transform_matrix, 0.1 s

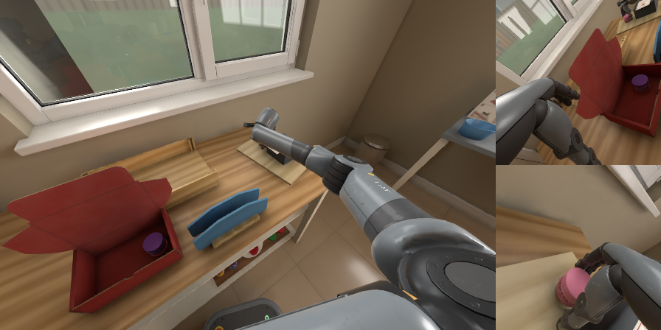R 790 -256 48, 7 -2 -100, 91 -41 7, 82, tips 17 -4 124, 28 96 127, 6 93 125, -17 92 121. L 264 451 275, 8 -1 -100, -96 27 -8, 96, tips 17 13 122, 29 -106 123, 6 -107 125, -18 -107 121. Base. Camera 129 -18 565, 69 -16 -71, -22 -97 0
right matrix: 0.414 0.908 0.065 0.790 0.910 -0.413 -0.022 -0.256 0.007 0.069 -0.998 0.048; gripper: 0.082; thumb: 0.017 -0.004 0.124; index: 0.028 0.096 0.127; middle: 0.006 0.093 0.125; ring: -0.017 0.092 0.121
left matrix: -0.266 -0.961 0.077 0.264 -0.964 0.266 -0.009 0.451 -0.012 -0.076 -0.997 0.275; gripper: 0.096; thumb: 0.017 0.013 0.122; index: 0.029 -0.106 0.123; middle: 0.006 -0.107 0.125; ring: -0.018 -0.107 0.121
base: 0.000 0.000 0.000

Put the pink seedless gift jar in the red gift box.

right matrix: 0.413 0.908 0.066 0.791 0.911 -0.413 -0.022 -0.256 0.007 0.070 -0.998 0.044; gripper: 0.080; thumb: 0.017 -0.001 0.123; index: 0.029 0.103 0.125; middle: 0.006 0.088 0.125; ring: -0.017 0.087 0.121
left matrix: -0.266 -0.961 0.077 0.263 -0.964 0.266 -0.009 0.451 -0.012 -0.076 -0.997 0.275
